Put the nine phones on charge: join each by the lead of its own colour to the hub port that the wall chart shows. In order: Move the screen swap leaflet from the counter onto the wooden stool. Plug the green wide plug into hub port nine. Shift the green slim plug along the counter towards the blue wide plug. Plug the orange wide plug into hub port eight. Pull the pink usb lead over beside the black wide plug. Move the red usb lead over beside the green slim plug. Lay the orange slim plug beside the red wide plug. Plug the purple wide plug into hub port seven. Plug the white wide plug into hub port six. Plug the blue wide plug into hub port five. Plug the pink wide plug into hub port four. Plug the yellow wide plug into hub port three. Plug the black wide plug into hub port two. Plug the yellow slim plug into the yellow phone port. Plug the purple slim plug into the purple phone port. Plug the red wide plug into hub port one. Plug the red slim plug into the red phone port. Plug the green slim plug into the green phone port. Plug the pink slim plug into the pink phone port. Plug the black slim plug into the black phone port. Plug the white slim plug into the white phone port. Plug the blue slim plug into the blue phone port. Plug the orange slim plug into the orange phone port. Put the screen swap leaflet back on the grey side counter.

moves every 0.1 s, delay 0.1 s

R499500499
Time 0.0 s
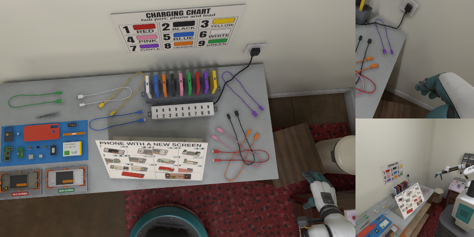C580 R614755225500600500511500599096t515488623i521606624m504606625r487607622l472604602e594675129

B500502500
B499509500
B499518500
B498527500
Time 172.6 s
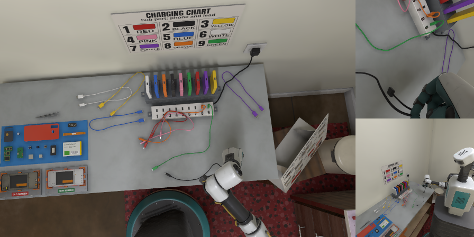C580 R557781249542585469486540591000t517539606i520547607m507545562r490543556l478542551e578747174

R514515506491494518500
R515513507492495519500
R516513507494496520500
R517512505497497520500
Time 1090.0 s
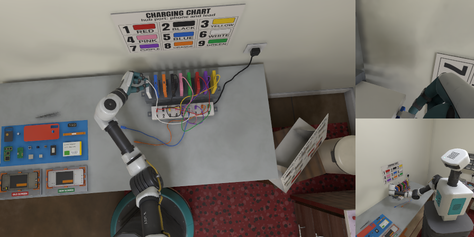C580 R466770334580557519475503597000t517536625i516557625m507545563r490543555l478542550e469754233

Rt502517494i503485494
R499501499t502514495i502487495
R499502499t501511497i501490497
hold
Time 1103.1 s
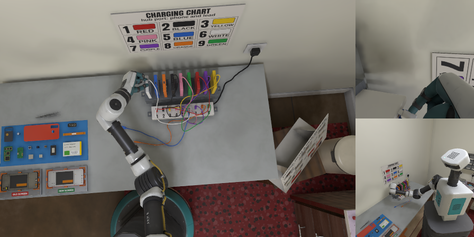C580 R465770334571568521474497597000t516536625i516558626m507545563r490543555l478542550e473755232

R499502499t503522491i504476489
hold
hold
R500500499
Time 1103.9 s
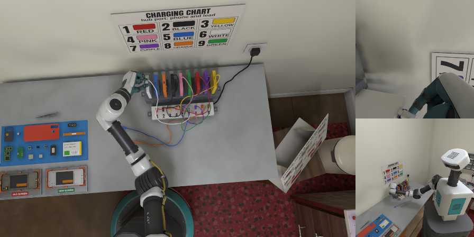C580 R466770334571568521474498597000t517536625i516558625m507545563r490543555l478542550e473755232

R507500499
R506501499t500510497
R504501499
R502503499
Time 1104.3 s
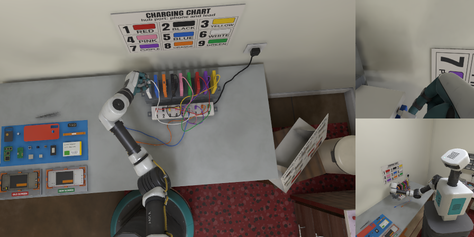C580 R468770334571568521474498597001t516535625i516557625m507545563r490543555l478542550e476755232

R500504498
R499504498
Rt502513496i502488496
R497502499t502515495i502486494
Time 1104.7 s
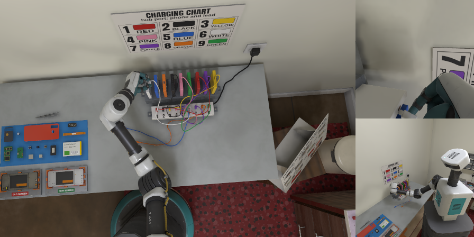C580 R468771334571568521474497597001t515535625i516558625m507545563r490543555l478542550e476755232

R496502499t503517494i503483493
R495502498t503519493i503481492
R496502498t504521492i504480491
R496502498t504523491i504478490
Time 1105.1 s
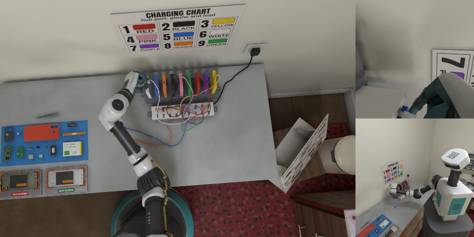C580 R467771334571568521474497597000t515536624i516557625m507545563r490543555l478542550e475755232

R496502498
Ri502477490
hold
R499503499
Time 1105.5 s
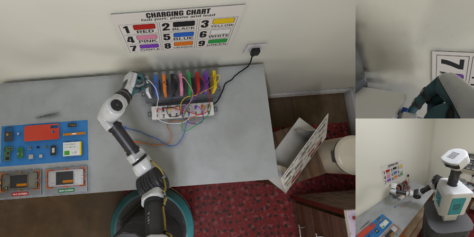C580 R466770334571568521474497597000t514536624i516557625m507545563r490543555l478542550e474755232

hold
hold
Rt506522491
R499501499
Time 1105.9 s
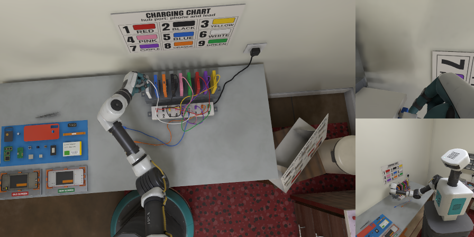C580 R466771334571568521474497597000t514536624i516557625m507545563r490543555l478542550e474755232

R499500499
R499499499
hold
R497500499t503516495i503484494
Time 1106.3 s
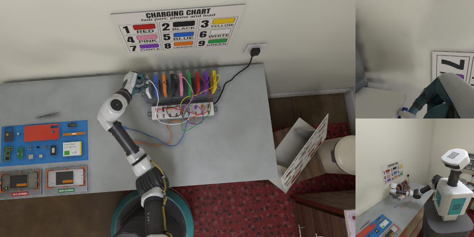C580 R466770334571568521474498597000t517536624i516557625m507545563r490543555l478542550e474755232

R496500500t501510497i501489496
R496500500i502489496
hold
R500501499
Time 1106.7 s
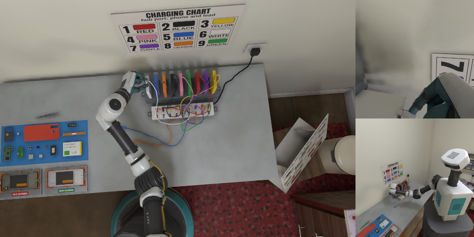C580 R465770334571568520474498597001t517535625i516558625m507545563r490543555l478542550e473755232

R500501498
R500502498
hold
hold
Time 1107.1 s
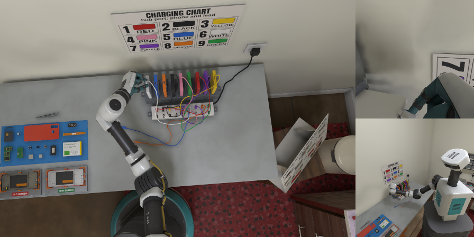C580 R465771334571568521474498597001t517535625i516558625m507545563r490543555l478542550e473755232

R499501499
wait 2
R500500499
hold
Rt500512496i502487495
R500499499t500513496i502486495
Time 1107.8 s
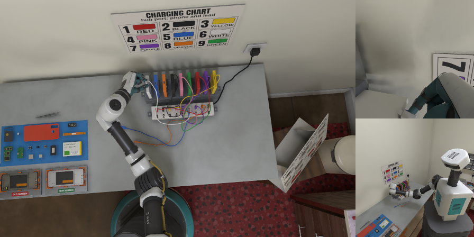C580 R465771334571568521474498597001t517535625i516558625m507545563r490543555l478542550e473755232

R499497499t500514496
R499497499
R500497499
hold
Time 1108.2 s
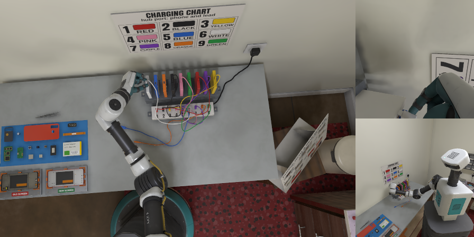C580 R465770334571568521474498597001t516535625i516558625m507545563r490543555l478542550e473755232

R500500499500500499500
R502501499497500497500
R503501499495500496500
R503500499496500496500
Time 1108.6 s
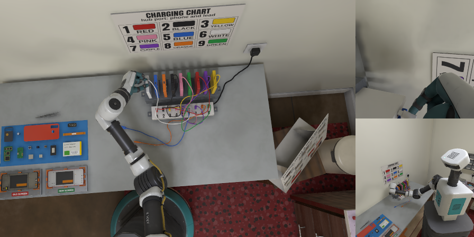C580 R466770334572566519474501597001t516535625i516558625m507545563r490543555l478542550e473754233

R501500499499500498500
R500501499
hold
R499501499
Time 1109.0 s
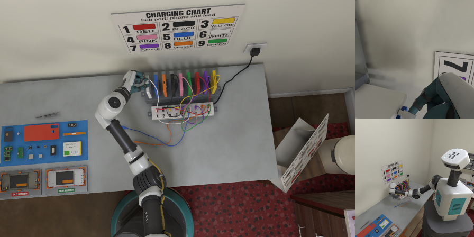C580 R466770334574565517474504597001t516535625i516558625m507545563r490543555l478542550e472753233

hold
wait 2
R501499499503500500500
R503499499505500501500
R505500499504500501500
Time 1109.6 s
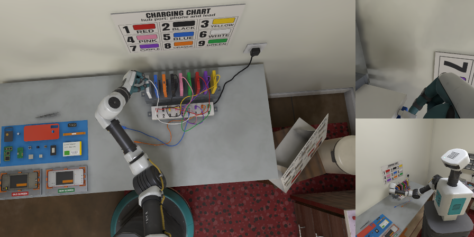C580 R466770334574565518474502597001t516535625i516558625m507545563r490543555l478542550e472754233

R507500500502500500500
R506501500
R504502500
R501503499
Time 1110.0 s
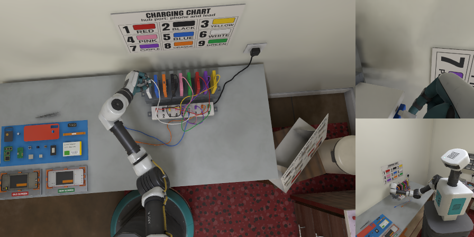C580 R469770334574564521474498597001t516535625i516558625m507545563r490543555l478542550e475755232

R500504499
R499504499
R498502499
R497501499
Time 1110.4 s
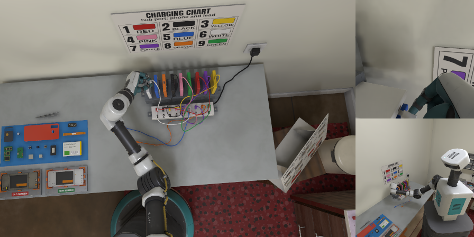C580 R469771334574564521474499597001t516535625i516558625m507545563r490543555l478542550e475755232

R496500499
R496500498
R496500498
R496500499
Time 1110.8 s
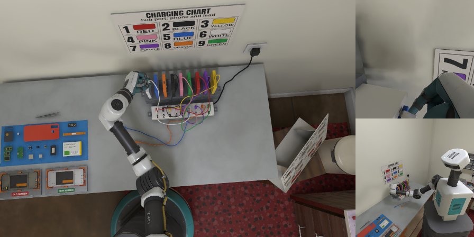C580 R468771334574564521474499597001t516535625i516558625m507545563r490543555l478542550e474755232

R496499499
R496499499
hold
R497500498500499500500
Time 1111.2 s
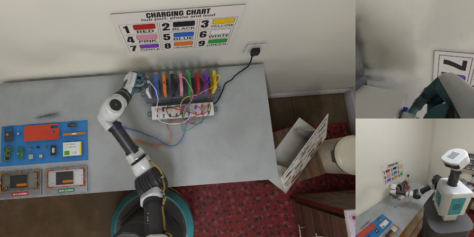C580 R467771334574564521474499597001t515535625i516558625m507545563r490543555l478542550e473755232

R497500498500498500500
R497501499500501500500
R497500499500504500500
R496500499500501500500t501515495i503484494
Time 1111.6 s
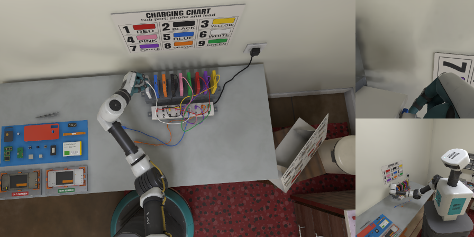C580 R466771334574564521474499596001t515535625i516558625m507545563r490543555l478542550e473755232

R497500499500497500500t502518493i504481492
Rt502516494i503483493
R499500499500500500500t502513495i501485494
R498501498500501500500t504513496
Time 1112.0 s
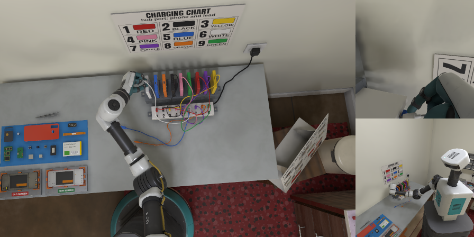C580 R465771334574564521473499596000t513536624i519557626m507545563r490543555l478542550e472755232

Ri502486495
Rt505514496
R500500499
hold
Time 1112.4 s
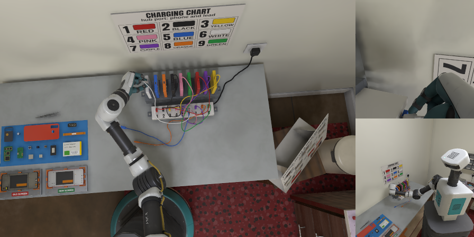C580 R465771334574564521474499597001t514535624i517557625m507545563r490543555l478542550e471755232

hold
R500500499
R501500500
R501500500
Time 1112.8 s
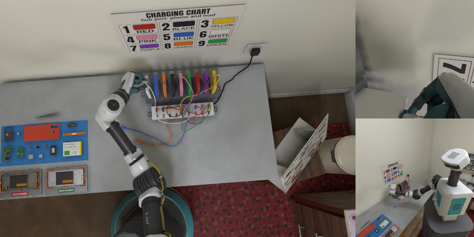C580 R465771334574564521474499597001t515535625i517557625m507545563r490543555l478542550e472755232

R501499499
R501498499
R500497499500500501500
R499497499500500506500
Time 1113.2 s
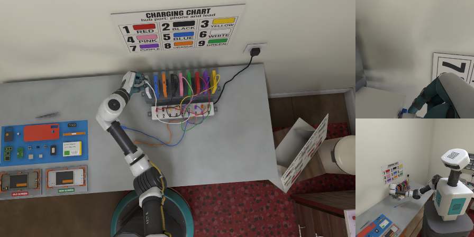C580 R466770334574564521474499597001t515535625i517557625m507545563r490543555l478542550e472754232

R499497499500500510500
R500499498499500508500
R499500499
hold
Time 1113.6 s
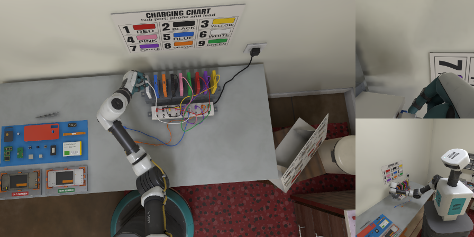C580 R465770334567572520474497597001t516535625i517557625m507545563r490543555l478542550e475754233

hold
hold
hold
hold
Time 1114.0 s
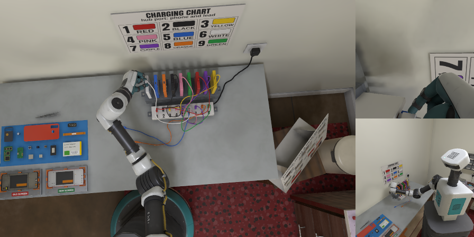C580 R465770334567572520474497597001t516535625i517557625m507545563r490543555l478542550e475754233

R500501498
hold
hold
R500501499
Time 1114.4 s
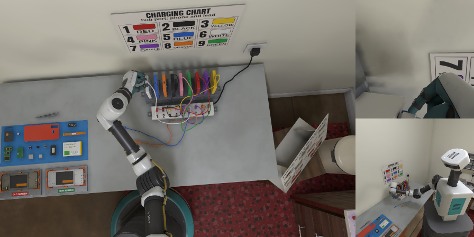C580 R465770334567572520474497597001t516535625i517557626m507545563r490543555l478542550e475754233

R500502499
hold
hold
R499502499t503514496
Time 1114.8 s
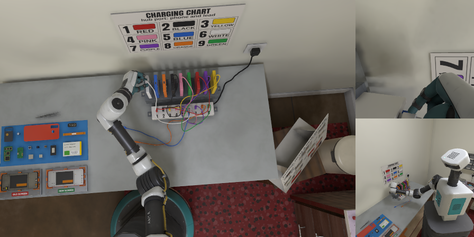C580 R465770334567572520474497597001t516535625i517557625m507545563r490543555l478542550e475754233

Rt504517494i502483493
Rt504520493i502481492
Rt505523491i504478490
Rt505526489i505476488
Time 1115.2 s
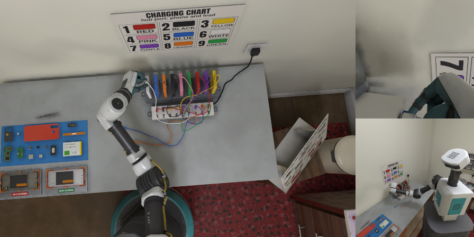C580 R465770334567572520474497597001t516535625i516557625m507545563r490543555l478542550e475754233

Rt505528488i506473487
Rt505530487i506473486
hold
hold
R500502499501499500500
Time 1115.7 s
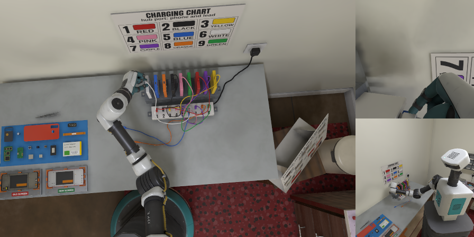C580 R465770334567572520474497597000t516536625i516557625m507545563r490543555l478542550e475754233

hold
R500503499502500501500
R500503499
R500503499501502500500
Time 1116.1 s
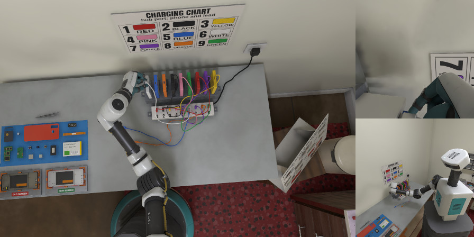C580 R465770334566572522473495596000t516536625i516557625m507545563r490543555l478542550e475755232

R500504500501503500500
hold
R500504499501499500500
hold
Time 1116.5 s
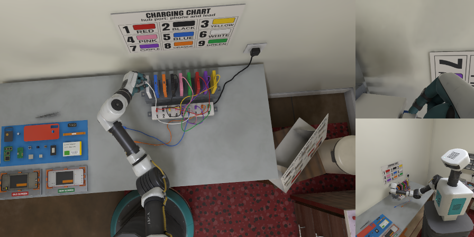C580 R465771334567571521476494597000t516536625i516557625m507545563r490543555l478542550e475755232

hold
hold
R501504499500499500500t507538480i508465479
R501505499t507539478i509464477
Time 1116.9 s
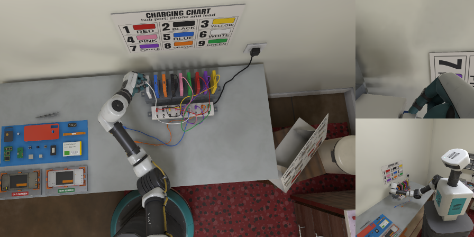C580 R465771334567571523475493597000t516536625i516557625m507545563r490543555l478542550e475755232

Rt507540478
R501506500i509463477
R502506500500501501500
R502506500499502501500
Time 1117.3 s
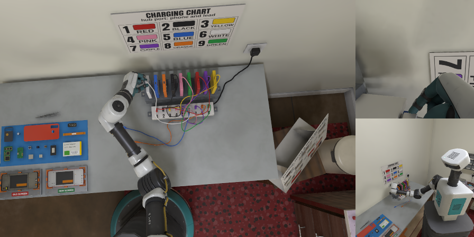C580 R465771334566571524474492596000t515536624i516557625m507545563r490543555l478542550e476756231

hold
R501507499499500500500
hold
hold
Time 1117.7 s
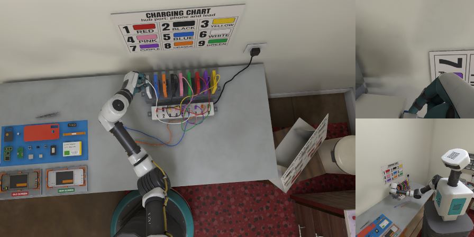C580 R465771334566572522475492597000t514537624i516557625m507545563r490543555l478542550e476755232

hold
R501507499500502501500
R501506499500505502500
R501507499500506503500
R501507499500505503500
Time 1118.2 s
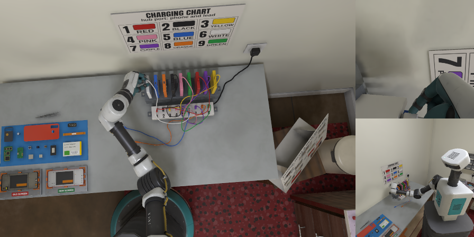C580 R466771334565573520479491597000t514537624i516557625m507545563r490543555l478542550e475755232

R501508499500505502500
R501508499500505501500t511539479
R501509498500503500500
R501509498500500500500
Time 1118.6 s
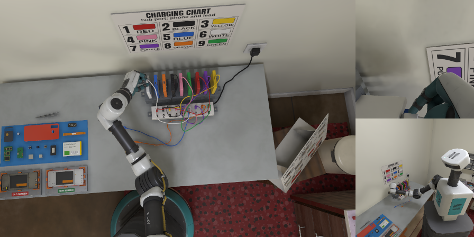C580 R466771334565574518486489598000t513537624i516557625m507545563r490543555l478542550e473754233

R501509498500499500500
hold
hold
hold
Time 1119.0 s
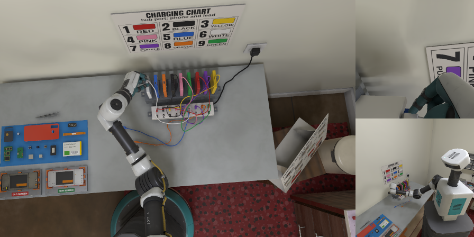C580 R466771334565574519485488598000t513537624i516557625m507545563r490543555l478542550e474755232

R501509499499502501500t512539477i509462476
R501509499500504501500t512540477
R501509499500504501500
R501510499500503501500
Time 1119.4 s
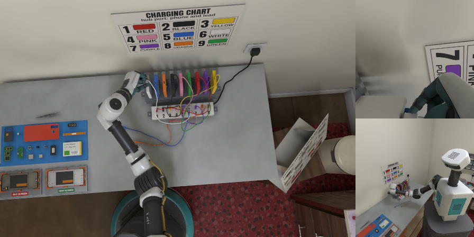C580 R466771334565574517489487599000t513537624i516557625m507545563r490543555l478542550e473754233

R501511499501503501500
R501511499501504501500
R501512498501502501500
R500512498501499500500
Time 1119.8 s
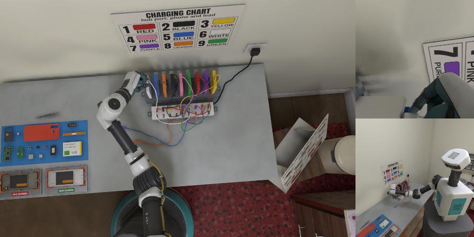C580 R466772334565574516493484599000t513538624i516558625m507545563r490543555l478542550e472754233

R501512499500499500500t508539478
hold
hold
hold
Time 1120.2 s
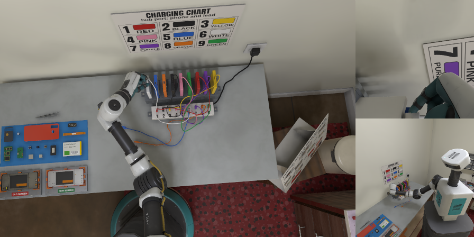C580 R466772334565574518493483598000t509540623i516559625m507545563r490543555l478542550e472755232

R501509498i509459475
Rt514535480i509459474
hold
hold
